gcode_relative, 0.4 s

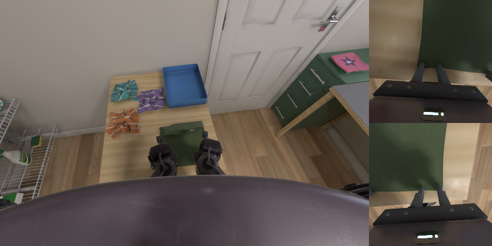R 301 -106 777, 0 0 -100, 11 -99 0, 34. L 288 78 777, 0 0 -100, 11 -99 0, 32. Base. Camera 118 -3 1509, 49 -2 -87, -4 -100 0

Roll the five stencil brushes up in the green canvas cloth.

T1 G91 G1 X-0.4 Y0.2 Z-4.8 A0.0 B0.0 C0.0 S30.6
T2 G91 G1 X-0.2 Y0.2 Z-4.5
